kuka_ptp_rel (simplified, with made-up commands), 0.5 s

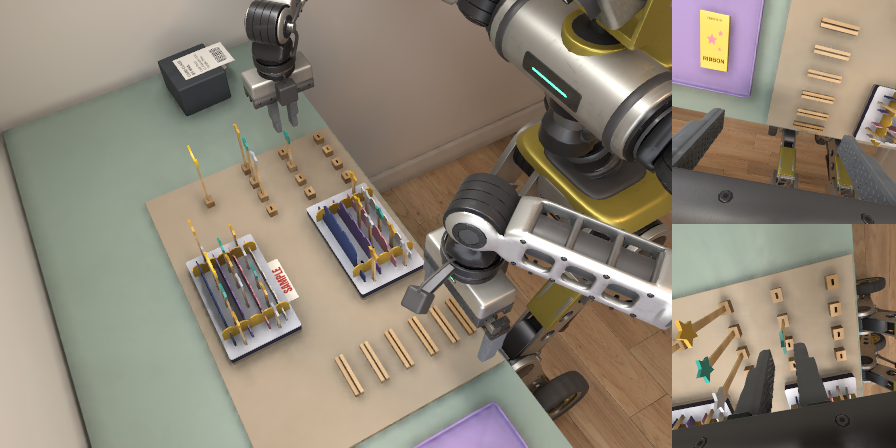R joints 117 63 -116 108 -80 84 -47, 416 -303 138, 0 0 -100, -100 1 0, 20. L joints 118 50 -102 109 -70 93 -124, 404 207 221, 0 0 -100, -2 -100 0, 110. Torso joints 379. Base. Camera 684 481 920, -24 -55 -80, -88 47 -6

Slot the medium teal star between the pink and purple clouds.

R: PTP_REL {A1 -1.45, A2 0.07, A3 -0.43, A4 0.01, A5 -1.12, A6 -1.45, A7 0.00}
L: PTP_REL {A1 -0.01, A2 -0.04, A3 -0.01, A4 -0.05, A5 0.00, A6 0.00, A7 -0.01}
